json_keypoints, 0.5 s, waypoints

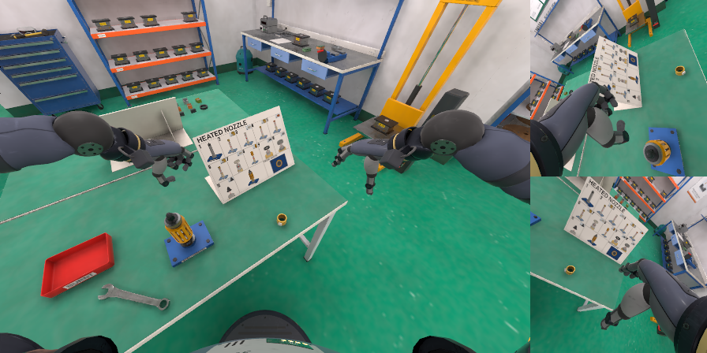R 468 -237 312, 1 0 -100, 86 50 1, 96, tips 15 -12 123, 21 106 124, 4 106 125, -13 107 122, -28 104 102. L 470 232 308, 0 0 -100, -87 50 0, 17, tips 17 -24 107, 17 -70 108, 6 -44 75, -10 -40 66, -22 -39 60. Base. Head 0 48. Camera 129 -2 685, 67 0 -74, 0 -100 0
{"right": {"points": [467.3, -236.9, 432.5, 417.8, -265.9, 312.2, 518.1, -207.6, 312.8], "thumb": [14.9, -12.0, 123.1], "index": [21.1, 105.7, 124.2], "middle": [4.0, 106.3, 125.3], "ring": [-12.5, 106.7, 121.6], "little": [-28.1, 104.4, 102.2]}, "left": {"points": [470.6, 231.9, 428.5, 454.3, 241.4, 308.5, 486.5, 223.0, 308.4], "thumb": [16.7, -24.4, 106.5], "index": [16.9, -69.6, 107.7], "middle": [6.5, -43.6, 74.6], "ring": [-9.6, -40.1, 66.1], "little": [-21.7, -38.7, 59.5]}, "base": [0.0, 0.0, 0.000], "head": [0.001, 0.837]}

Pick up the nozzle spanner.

{"right": {"points": [468.0, -233.7, 433.2, 418.5, -263.0, 313.0, 518.7, -204.6, 313.4]}, "left": {"points": [469.8, 235.0, 428.3, 453.4, 244.3, 308.3, 485.9, 225.7, 308.3], "index": [16.5, -70.0, 107.5], "middle": [6.5, -43.6, 74.2], "ring": [-9.7, -40.2, 65.7], "little": [-21.5, -38.7, 59.6]}, "base": [0.1, 0.0, 0.250]}
